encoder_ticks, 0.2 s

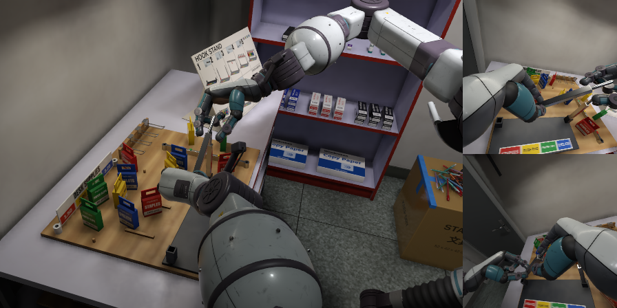R joints 129 60 -105 128 43 -32 124, 680 -36 270, 8 82 -57, 99 -11 -2, 16, tips 22 32 153, 23 83 155, 8 55 93. L joints 123 60 -106 125 45 -33 113, 690 69 189, 5 -74 -67, -99 -10 4, 0, tips 21 -44 153, 24 -71 155, 9 -56 79. Torso joints 419. Base. Camera 482 660 756, 16 -78 -60, -96 -26 8
3519,2726,855,3503,2541,1687,3457,16,22,32,153,23,83,155,8,55,93,3452,2734,847,3466,2564,1677,3337,0,21,-44,153,24,-71,155,9,-56,79,419,0,0,2048

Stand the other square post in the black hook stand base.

3499,2717,865,3503,2515,1679,3476,16,22,32,153,23,84,155,8,54,92,3452,2734,847,3467,2563,1677,3338,0,26,-68,144,29,-46,144,9,-55,79,420,0,0,2048
